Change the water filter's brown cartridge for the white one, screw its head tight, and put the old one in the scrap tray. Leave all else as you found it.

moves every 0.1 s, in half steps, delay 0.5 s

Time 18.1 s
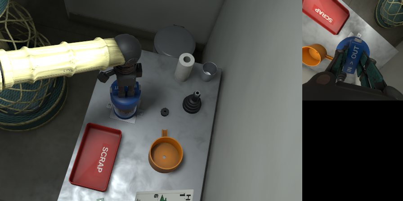C566 R502757371500600500488500599034e396658328

R500500500500408500500e497530481
R500500500499398502500
R500500500499396502500e500536480
R500500500500398500500
R500500500500396500500e499528487
R500500500500396500500
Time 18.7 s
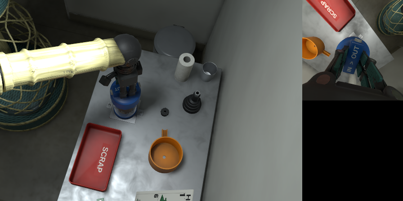C566 R502757371500600500454500589034e396662326

R500500500500396500500e499528487
R500500500500396500500
R500500500498396499500e500524489
R500500500498396499500
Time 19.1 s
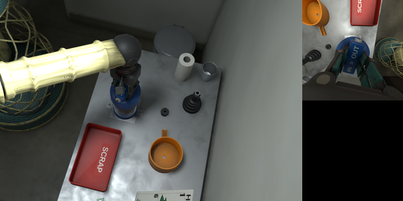C566 R502757371500600500405500530034e395669322

R500500500498396499500e500524491
R500500500498396499500
R500500500498400499500e499518493
R500500500498408499500
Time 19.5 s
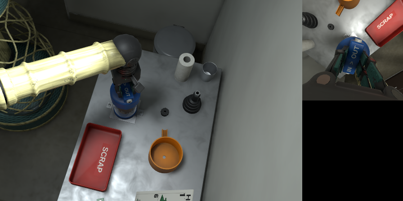C566 R502756371500600501412500453034e395674319

R500498500498434499540e500512496
R500496500498478499540
R500494500500528500540
R499494502500572500540e498486504
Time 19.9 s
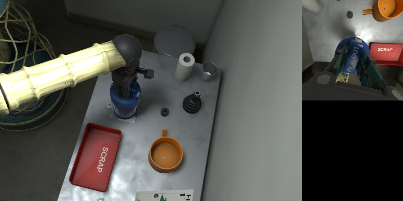C566 R502756371500600500472500404034e395679318

R499494502500596500538
R501496503500604500500e499478508
R501496503498606499500
R499496502500604500500e500478509
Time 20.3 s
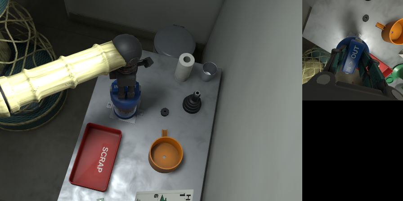C566 R502756371500600500505500400070e395679317

R499494502500604500500
R500496500500604500500e500478509
R500500500500604500500
R502502501500604500500e502476512
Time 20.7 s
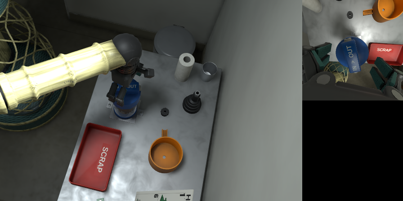C566 R502755371500600500438500422112e395674319

R499502502500602500500
R499502502500604500500e501476513
R499500502500604500500
R499502502500604500500e504472517
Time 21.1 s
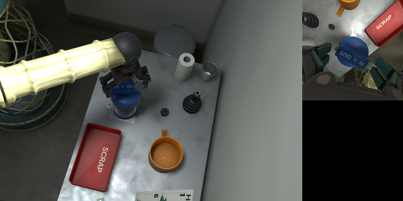C566 R502754371500600500401500490112e395669321

R500502500500602500460
R499504502500582500460e504478515
R500504500500552500460
R500504500500502500460
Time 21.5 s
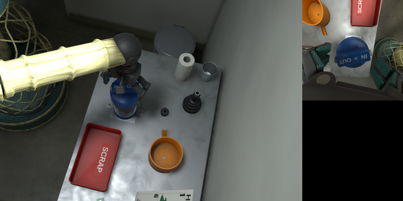C566 R502755371500600500423500564112e395663324

R502500501500450500460e500518489
R499500502500416500460
R500500500500402500460e497532481
R498502499500396500500
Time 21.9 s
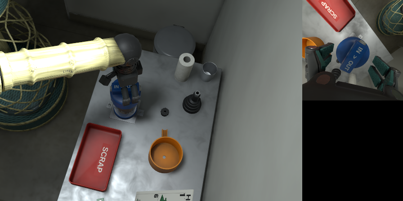C566 R502756371500600500480500598081e396658328

R498502499498394499500e498532484
R498502499498394499500
R500502500500394500500e498530484
R501502498500394500500
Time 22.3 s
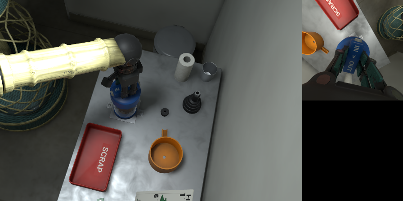C566 R502756371500600500443500582034e396663325

R501502498500394500500e497528486
R501502498500394500500
R501502498500396500500e498526488
R501502498500394500500
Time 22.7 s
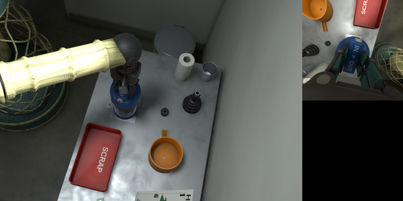C566 R502756372500600500402500517034e395669322

R501502498500394500500e498528488
R501502498500396500500
R501502498500406500500e499520493
R501502498500420500500
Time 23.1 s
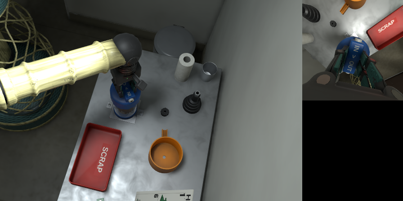C566 R502756372500600500419500441034e395675319

R501502498500454500500
R500502500500484500500
hold
hold
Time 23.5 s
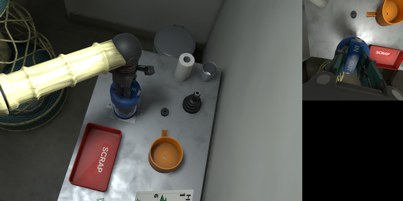C566 R502755371500600500483500401034e395679317

R500498500500508500540
R500496500500524500540
R500494500500558500540e499492502
R502496501500588500540
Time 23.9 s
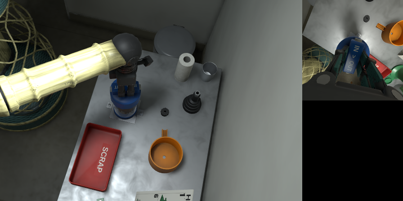C566 R502755371500600500512500401034e395680317

R502496501500600500538e499482506
R501496503500604500500
R499496502500604500500e499476508
R499494502500602500500
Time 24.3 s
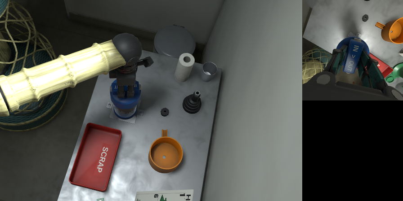C566 R502755371500600500498500400065e395679317

R500496500500602500500e499478508
R499498502500604500500
R499500502500604500500e502476512
R499500502500604500500
